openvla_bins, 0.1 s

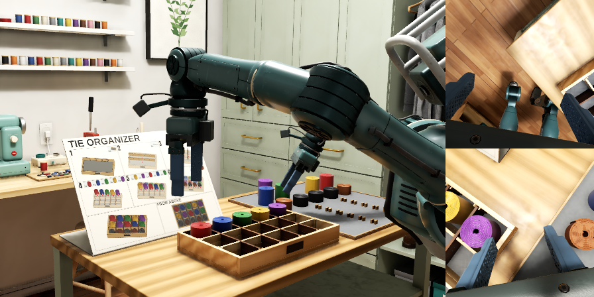R 187 111 1449, -50 85 14, 1 -16 99, 61. L -64 60 895, -2 99 16, 21 -15 97, 110. Base. Camera 443, 2 -99 -16

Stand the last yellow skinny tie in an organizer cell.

135 125 145 128 135 128 140 128 128 128 128 128 128 255 128 128 128
